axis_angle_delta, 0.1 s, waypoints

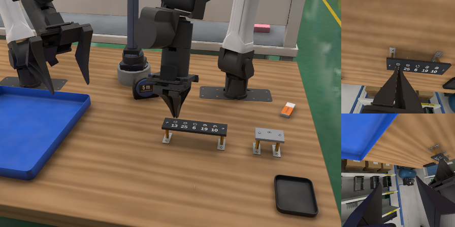R 296 -72 136, 58 54 -61, -70 71 -3, 75. L 277 154 67, 32 -5 -95, 20 98 1, 3. Camera 892 211 469, -83 -9 -55, -11 99 0

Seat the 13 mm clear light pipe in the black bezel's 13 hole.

right position: 0.1 0.1 0.0; rotation: 0.53 -0.05 -0.85 0.2
left position: 0.0 0.0 -0.1; rotation: -0.61 -0.78 0.15 0.3; gripper: 0.1
